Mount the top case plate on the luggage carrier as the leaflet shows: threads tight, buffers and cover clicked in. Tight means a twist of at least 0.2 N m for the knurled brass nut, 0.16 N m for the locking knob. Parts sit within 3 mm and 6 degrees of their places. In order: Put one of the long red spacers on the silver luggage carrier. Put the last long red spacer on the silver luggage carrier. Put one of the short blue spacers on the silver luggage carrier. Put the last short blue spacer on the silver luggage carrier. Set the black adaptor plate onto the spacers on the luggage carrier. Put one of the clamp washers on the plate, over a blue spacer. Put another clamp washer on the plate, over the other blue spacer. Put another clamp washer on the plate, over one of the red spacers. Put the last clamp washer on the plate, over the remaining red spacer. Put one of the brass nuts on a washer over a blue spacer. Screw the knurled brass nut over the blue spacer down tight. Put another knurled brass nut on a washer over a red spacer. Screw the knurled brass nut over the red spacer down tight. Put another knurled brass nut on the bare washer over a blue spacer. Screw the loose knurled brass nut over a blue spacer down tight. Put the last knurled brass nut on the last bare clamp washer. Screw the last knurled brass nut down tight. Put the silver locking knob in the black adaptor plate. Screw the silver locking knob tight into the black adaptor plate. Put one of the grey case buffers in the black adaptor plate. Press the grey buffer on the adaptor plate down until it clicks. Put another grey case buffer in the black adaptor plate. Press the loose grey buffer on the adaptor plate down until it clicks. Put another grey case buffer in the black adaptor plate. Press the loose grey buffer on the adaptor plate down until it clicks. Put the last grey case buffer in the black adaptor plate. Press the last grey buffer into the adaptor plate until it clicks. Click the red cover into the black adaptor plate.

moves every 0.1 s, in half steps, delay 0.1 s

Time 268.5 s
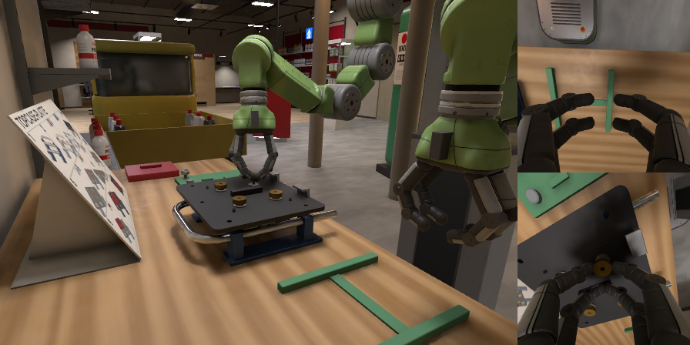C516 R499551426501598483600500506023t518479646i518518646m482507646r482495646e556515481 L561547347500600500547500412024t518520631i518480631m482480631r482520630e613510399

hold
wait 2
R502502502
R502506502
R500506502
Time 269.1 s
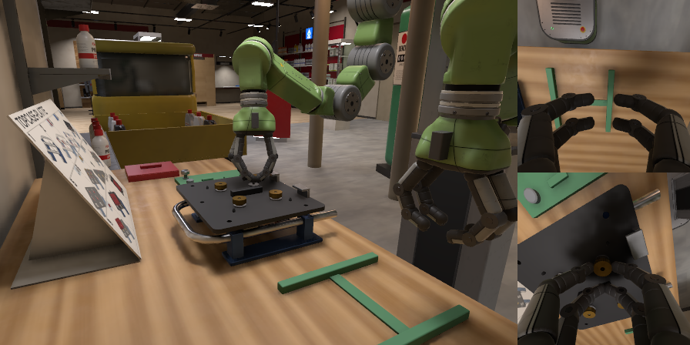C516 R499552426501598483600500506023t518479646i518518646m482507646r482495646e557515482 L561547347500600500547500412024t518520631i518480631m482480631r482520630e613510399

hold
R502500502
Rt500506498i500492497m500491496r500509496
Rt500505498i500494498m500493497r500506497
Rt500502499i500498499m500498499r500502499
Rt500499500i500501500m500501500r500499500
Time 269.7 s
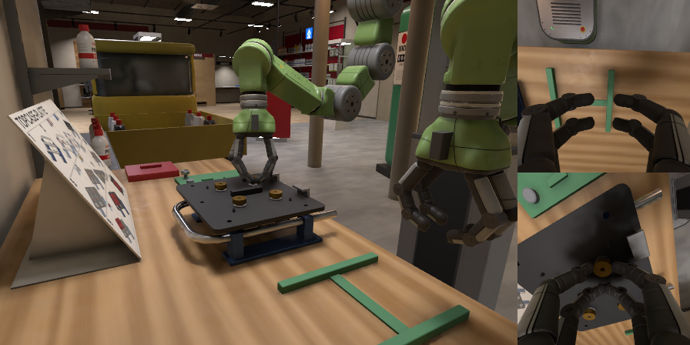C516 R499552426501598483600500506024t518479646i518519646m482508646r482494646e557515482 L561547347500600500547500412024t518520631i518480631m482480631r482520630e613510399

Rt500498500i500501500m500502500r500499500
Rt500498500i500502500m500502500r500498500
Rt500497500i500503500m500502500r500497500
Rt500495500i500505500m500507500r500493500
Rt500497500i500503500m500512500r500488500
Rt500499500i500501500m500512500r500486500
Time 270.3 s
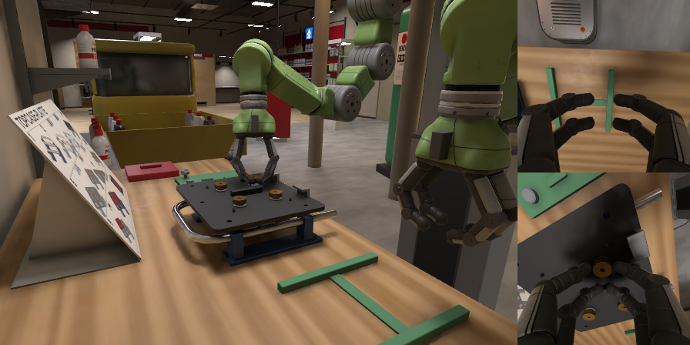C516 R499553426501598483600500506034t518474646i518523646m482515646r482488646e557516482 L561547347500600500547500412024t518520631i518480631m482480631r482520630e613510399

Rt500502500
Rt500503500
R502490502500490500500
R502482502502476500500
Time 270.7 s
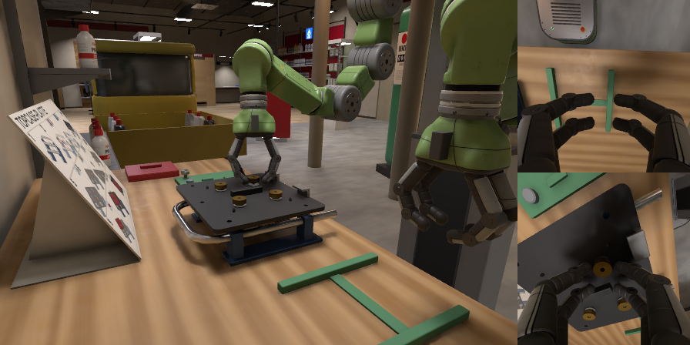C516 R499552426502598483600500508031t518476646i518523646m482523646r482477646e556515481 L561547347500600500547500412024t518520631i518480631m482480631r482520630e613510399

R500484502504444502500
R500490502506414503500
R500494504508398505500
R499496506506394505500
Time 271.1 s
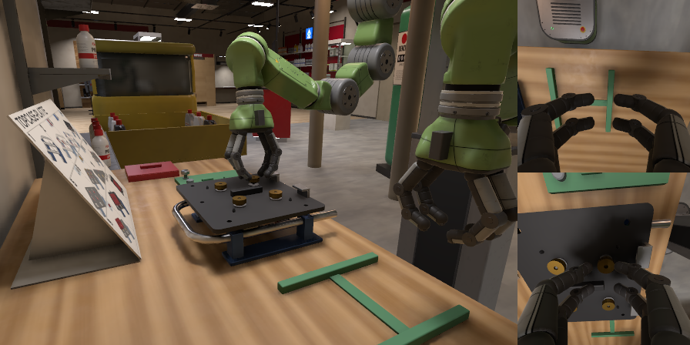C516 R499550427507599489581500558031t518477646i518523646m482523646r482477646e553509479 L561547347500600500547500412024t518520631i518480631m482480631r482520630e613510399

R501498508505394507500
R501498508503394508500
R501498508503394508500
R501498508501394508500
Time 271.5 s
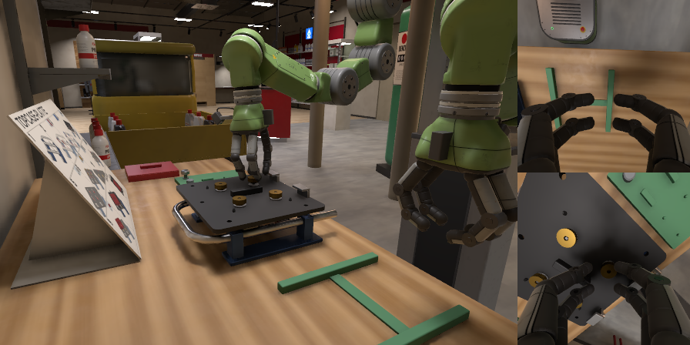C516 R499550428508600497527500596031t518477646i518523646m482523646r482477646e553504477 L561547347500600500547500412024t518520631i518480631m482480631r482520630e613510399

R501498508499394508500
R501500508497394508500
R501500508497394508500
R501500508497402506500
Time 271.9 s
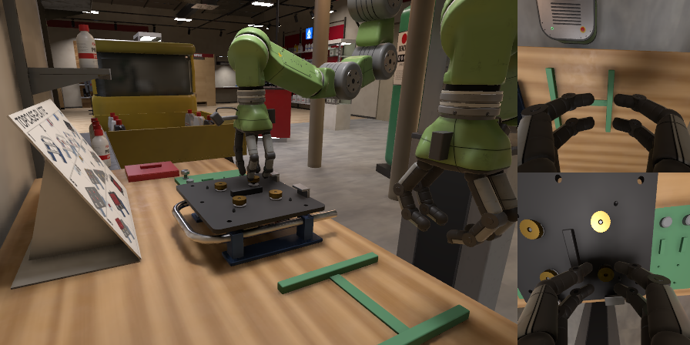C516 R499550430502600501444500583031t518477646i518523646m482523646r482477646e556500478 L561547347500600500547500412024t518520631i518480631m482480631r482520630e613510399

R501498506498438504500
R502498504498476502500
R500498502
hold
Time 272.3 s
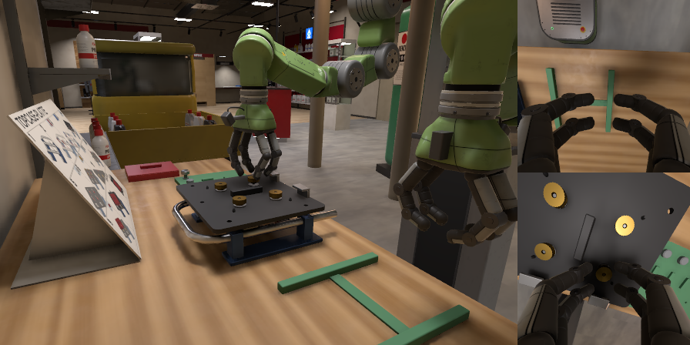C516 R499550430500600500423500564031t518477646i518523646m482523646r482477646e557500480 L561547347500600500547500412024t518520631i518480631m482480631r482520630e613510399

Rt500502500i500498500m500498500r500502500
Rt500504500i500496500m500496500r500504500
Ri500496500
Rt500504500i500496500m500496500r500504500
Rt500504500i500496500m500496500r500504500
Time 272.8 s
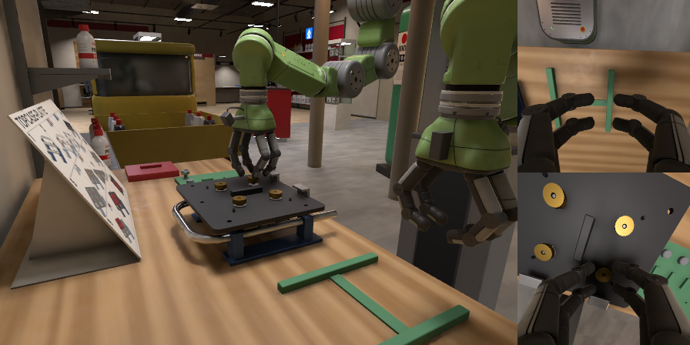C516 R499550430500600500423500564024t518480646i518520646m482520646r482480646e557500480 L561547347500600500547500412024t518520631i518480631m482480631r482520630e613510399

Rt500501500m500498500r500502500
Rt500504499i500492498m500492498r500508498
Rt501500500i500499500m500499500r500501500
Rt500504499i500494498m500494498r500506498
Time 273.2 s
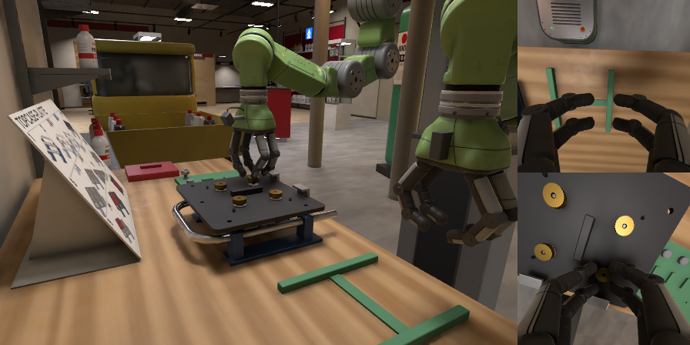C516 R499550430500600500423500564014t518484646i518514646m482514646r482486645e557500480 L561547347500600500547500412024t518520631i518480631m482480631r482520630e613510399

Rt500500501i500502501m500502501r500498501
R502500502t500501500i500497500m500497500r500503500
R502506502t500498501i500503501m500503501r500497501
R502514502
R500516502i500503501m500503501r500497501
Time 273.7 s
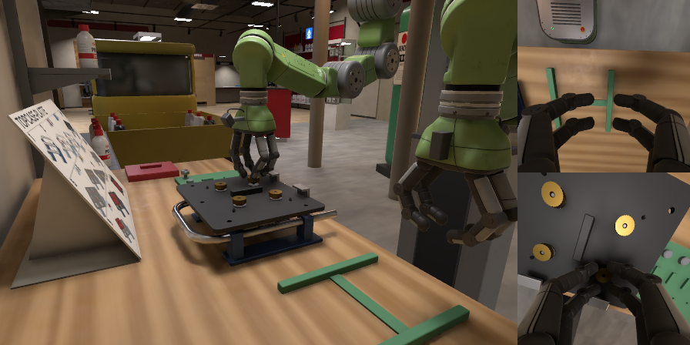C516 R499551430500600500423500564014t518484646i518514646m482514646r482486646e557501480 L561547347500600500547500412024t518520631i518480631m482480631r482520630e613510399

R500514502
R502508502
hold
hold
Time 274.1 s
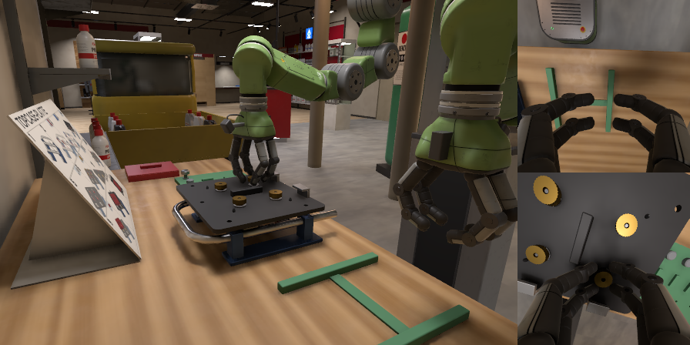C516 R499553430500600500423500564016t518484646i518516647m482516647r482484647e557502480 L561547347500600500547500412024t518520631i518480631m482480631r482520630e613510399

hold
Rt500505500i500495500m500495500r500505500
hold
Rt500505500i500495500m500495500r500505500
Rt500505500i500494500m500495500r500505500
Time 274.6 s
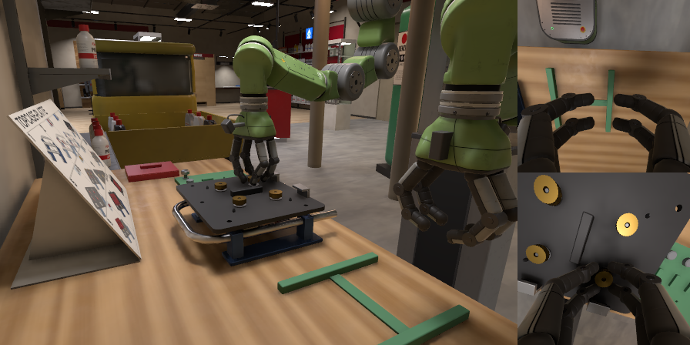C516 R499553430500600500423500564009t518487647i518513647m482513647r482487647e557502480 L561547347500600500547500412024t518520631i518480631m482480631r482520630e613510399

Rt500505500i500495500m500495500r500505500
Rt500505500i500494500m500495500r500505500
Rt500501499i500497499m500498499r500502499
Rt500505497i500491495m500491496r500508496
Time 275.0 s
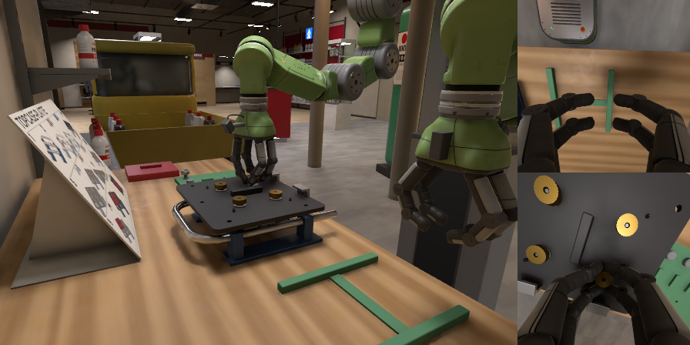C516 R499553430500600500423500564000t518492647i518508648m482508647r482492647e557502480 L561547347500600500547500412024t518520631i518480631m482480631r482520630e613510399

Rt500509495i500485492m500486493r500514493
Ri500486493r500513494
R502498502500526500500
R502496502500570500500
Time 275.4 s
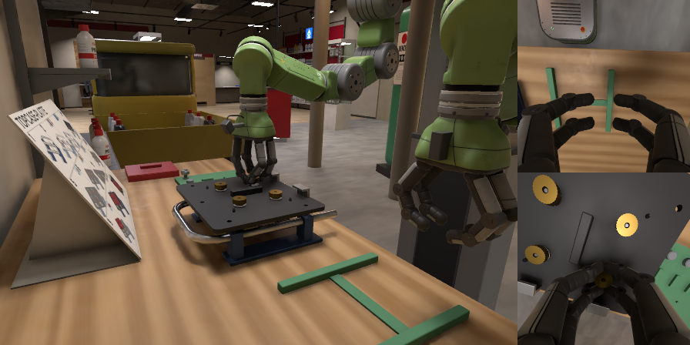C516 R498553430500600500424500565000t519494645i518506646m482506646r482494646e557502480 L561547347500600500547500412024t518520631i518480631m482480631r482520630e613510399

R502498502500604500500t500508496i500486493m500487493r500513493
R502498502500616500500t500510495i500485492m500485492r500515492
R502498500500616500500t500511495i500483491m500483491r500516491
R502498500500616500500t499512495i500482491m500482491r500517491
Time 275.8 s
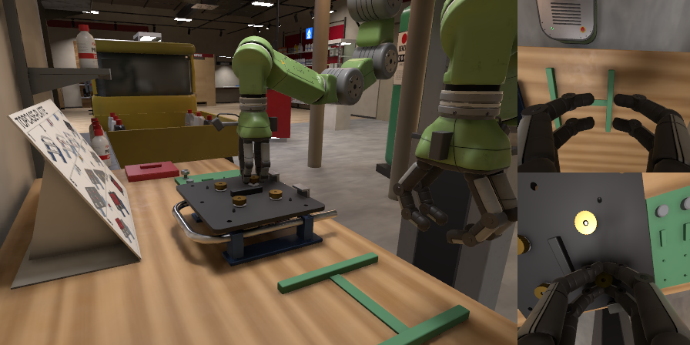C516 R499553430500600500488500599000t519494645i518505646m482506646r482495645e557504479 L561547347500600500547500412024t518520631i518480631m482480631r482520630e613510399

R502498502500616500500
R500498502500618500500
R502498502500618500500t500512494i500482490r500517491
R502496500500616502500i500484491m500481490r500518491
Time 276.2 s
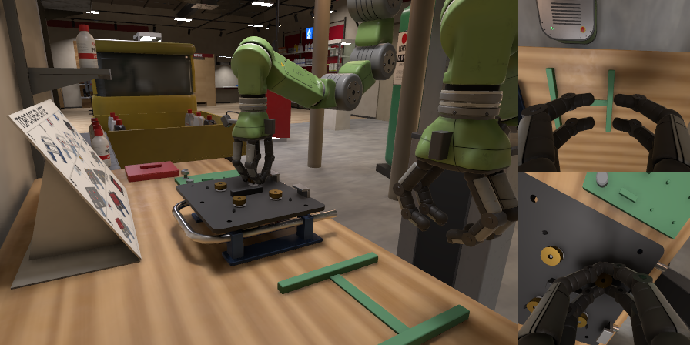C516 R499554430500600500566500575000t519496645i518502645m482506646r482495645e556508479 L561547347500600500547500412024t518520631i518480631m482480631r482520630e613510399

R500496500500616502500
R500498500500618500500t499511494
R500498502500618500500
R500498502500616500500
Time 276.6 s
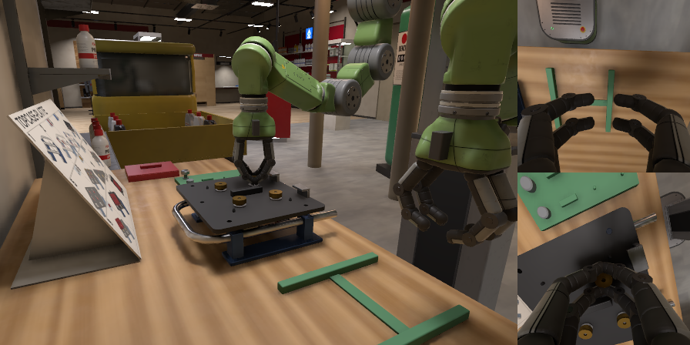C516 R499554430500600500599500489000t519496645i518502645m482503645r482497645e555512478 L561547347500600500547500412024t518520631i518480631m482480631r482520630e613510399

R500498502500616500500
R500496502500618500500m500484492
R502498502500618500500
R502498502500616500500
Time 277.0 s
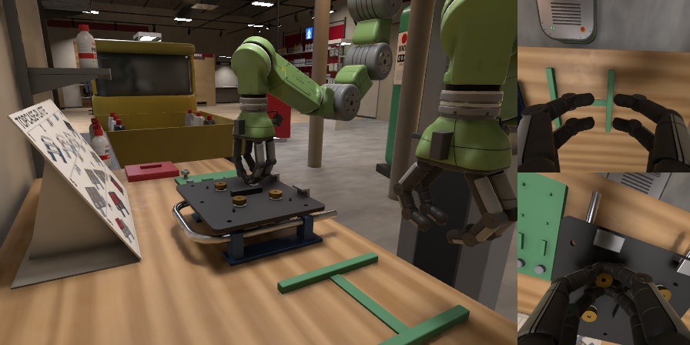C516 R499554430500600500566500425000t519496645i518502645m482504645r482498645e555515478 L561547347500600500547500412024t518520631i518480631m482480631r482520630e613510399

R502498502498618500500m500483491
R502498502498618500500
R502498502500618500500
R502498502500616498500
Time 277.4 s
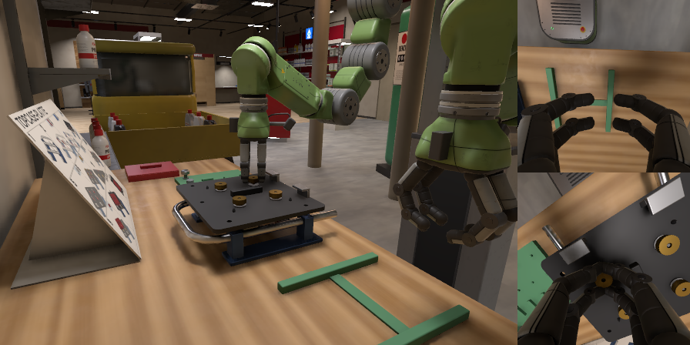C516 R498554430499600500477500403000t519496645i518502645m482504646r482498645e554518477 L561547347500600500547500412024t518520631i518480631m482480631r482520630e613510399

R502498502500616500500
R502498502500618500500
R502498502500618500500
R502498502498616500500
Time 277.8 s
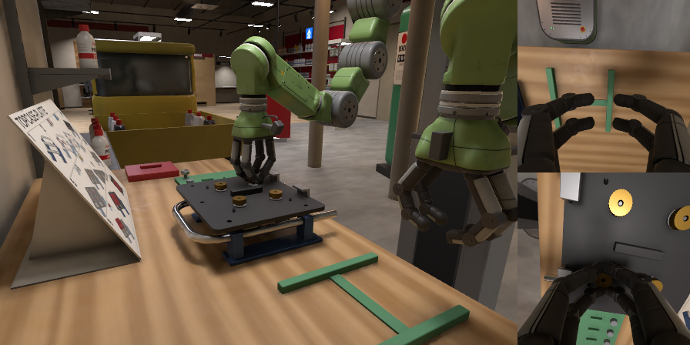C516 R498554430500600500417500444000t519495645i518501644m482504646r482498645e554519477 L561547347500600500547500412024t518520631i518480631m482480631r482520630e613510399

R502498502498592500500
R502498502500546500500
R502498502500514500500t500510496i500488494m500485493r500512494
Rt500508496i500491495m500488494r500509495
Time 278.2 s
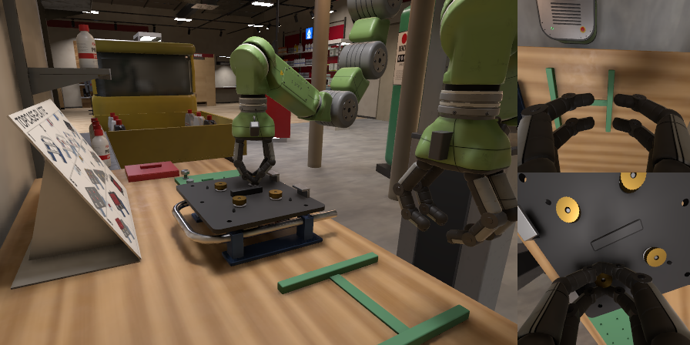C516 R498554430500600500400500493000t519495646i518501645m482504646r482498645e553519477 L561547347500600500547500412024t518520631i518480631m482480631r482520630e613510399

Ri500490495
Rt499508496r500510495
R502498502500498500500t499506497i500491496m500490495r500509496
R502498502500494500500t499500499i500499499m500498498r500501499
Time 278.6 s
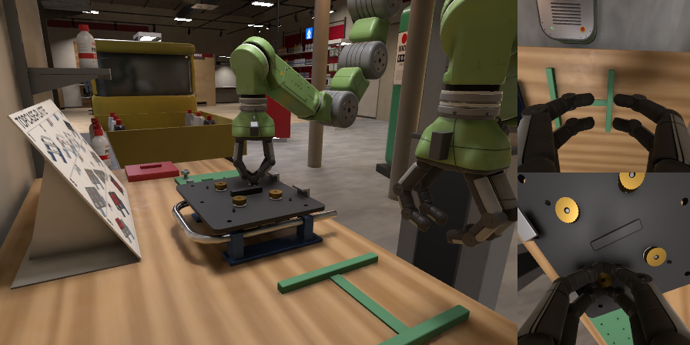C516 R498554430500600500400500493000t519496645i518502645m482503645r482497645e553519477 L561547347500600500547500412024t518520631i518480631m482480631r482520630e613510399

R502498502500492500500t499493501i500509501m500508501r500492501
R502498502500492500500t499490502i500512502m500511502r500489502e502492502 Le498502498
R502498502500466500500t499489502i500513502m500512502r500488502
R502498502500422500500t500492501i500511502m500510502r500489502
